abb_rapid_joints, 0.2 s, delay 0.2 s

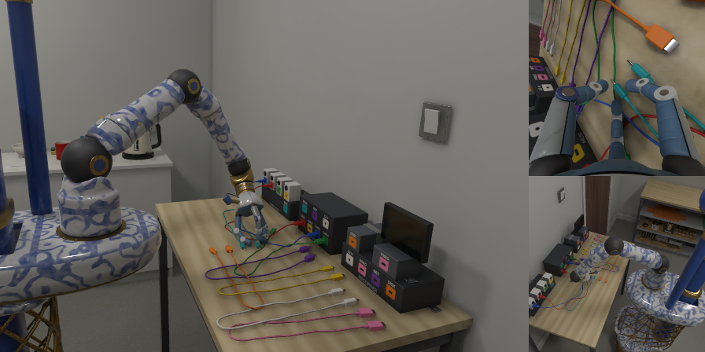R joints -29 55 -7 94 140 -60 145, 508 20 23, -2 -71 -71, 2 71 -71, 30, tips 0 -23 147, 20 11 146, -20 11 146. Torso joints 513. Base. Camera 59 -1050 547, 38 88 -27, 92 -39 4
MoveAbsJ [-28.8,54.7,-7.1,94.3,139.9,-60.3,144.8], vmax, fine, tool0;
g_MoveTo 29.7;
Set_thumb [0.0,-22.7,146.8];
Set_index [20.0,11.2,146.1];
Set_middle [-19.7,11.5,146.2];
Set_torso [512.7];
Set_base [0.0,0.0,0.0];

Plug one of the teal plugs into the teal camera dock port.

MoveAbsJ [-28.8,55.2,-7.2,94.3,139.7,-59.9,145.1], vmax, fine, tool0;
g_MoveTo 28.6;
Set_thumb [0.0,-22.8,146.8];
Set_index [19.1,11.2,147.1];
Set_middle [-19.0,11.3,147.1];
Set_base [0.2,0.0,0.0];
